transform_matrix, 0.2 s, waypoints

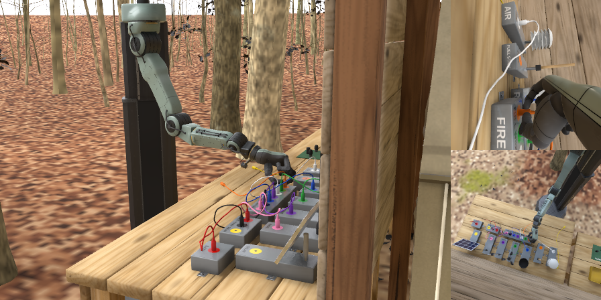R 632 512 60, 72 18 -67, -6 98 20, 0, tips 20 43 128, 27 68 132, 8 54 76, -13 52 67. Base. Camera 2398 -20 625, -96 16 -23, 17 99 -2
matrix: -0.691 -0.058 0.721 0.632 0.105 0.978 0.179 0.512 -0.715 0.200 -0.670 0.060; gripper: 0.000; thumb: 0.020 0.043 0.128; index: 0.027 0.068 0.132; middle: 0.008 0.054 0.076; ring: -0.013 0.052 0.067
base: 0.000 0.000 0.000

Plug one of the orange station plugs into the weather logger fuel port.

matrix: -0.690 -0.057 0.721 0.631 0.105 0.978 0.179 0.511 -0.716 0.199 -0.669 0.060; thumb: 0.020 0.043 0.127; index: 0.024 0.068 0.132
